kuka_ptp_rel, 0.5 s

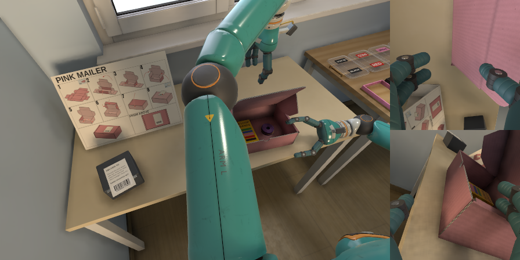R joints 48 50 -28 80 140 -63 -43, 515 -120 57, 5 99 -11, 80 3 59, 105, tips 0 -62 145, 12 60 146, -12 61 146. L joints 127 29 -67 47 88 -100 49, 642 14 282, 11 0 -99, -99 -3 -11, 61, tips 0 40 146, 12 -39 147, -12 -39 147. Torso joints 380. Base. Camera 156 255 657, 62 -4 -78, -16 -98 -8

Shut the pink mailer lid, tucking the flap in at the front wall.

R: PTP_REL {A1 -0.05, A2 -0.58, A3 -0.07, A4 -0.91, A5 -0.21, A6 -0.39, A7 -0.64}
R: GRIP(105.3)
L: PTP_REL {A1 0.03, A2 -0.10, A3 -0.02, A4 -0.22, A5 -0.02, A6 0.01, A7 -0.12}
L: GRIP(61.9)
